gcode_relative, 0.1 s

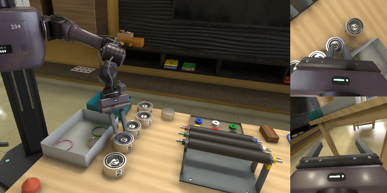R 398 -144 664, 37 93 -7, 90 -38 -21, 110. L 685 258 831, 51 -3 -86, -6 -100 0, 27. Camera 1235 -18 1283, -73 51 -46, 55 83 4

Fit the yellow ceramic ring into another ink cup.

T2 G91 G1 X-12.8 Y-16.3 Z3.1 A-0.1 B0.3 C1.4 S26.6
